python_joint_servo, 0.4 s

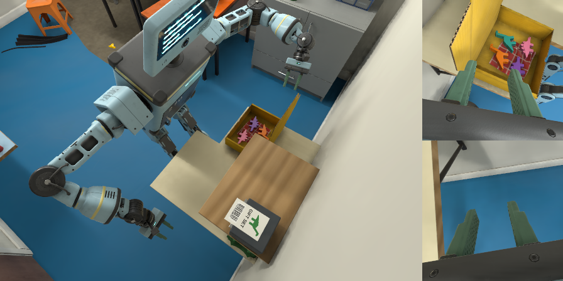R joints 55 99 -74 120 42 -23 -132, 378 -486 829, 54 7 -84, 11 -99 -1, 39. L joints 82 82 -61 97 -49 69 -71, 464 378 1016, 18 -73 -65, -97 -24 1, 42. Torso joints 445. Base. Camera 639 -453 1936, -30 35 -89, 80 59 -3
right.servo_j([0.958, 1.721, -1.300, 2.094, 0.740, -0.394, -2.298])
right.gripper.move(0.039)
left.servo_j([1.423, 1.427, -1.058, 1.695, -0.848, 1.204, -1.231])
left.gripper.move(0.042)
torso.move(0.445)
base.move(0.000, 0.000, 0.000)

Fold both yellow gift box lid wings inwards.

right.servo_j([0.955, 1.752, -1.153, 2.157, 0.932, -0.455, -2.462])
right.gripper.move(0.040)
left.servo_j([1.480, 1.197, -1.011, 1.239, -0.744, 1.551, -1.497])
left.gripper.move(0.036)
